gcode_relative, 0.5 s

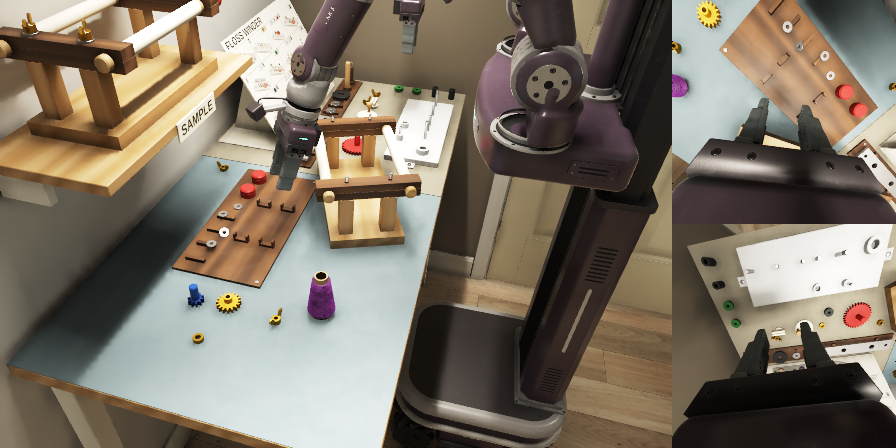R 338 -348 199, -1 0 -100, 1 100 0, 45. L 491 225 130, 26 17 -95, 55 -83 0, 43. Base. Camera 177 1026 700, 19 -76 -63, -97 -26 1

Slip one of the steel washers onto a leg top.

T1 G91 G1 X0.1 Y0.3 Z0.1
T2 G91 G1 X67.7 Y71.7 Z-53.2 A3.0 B-4.5 C-1.5 S43.0
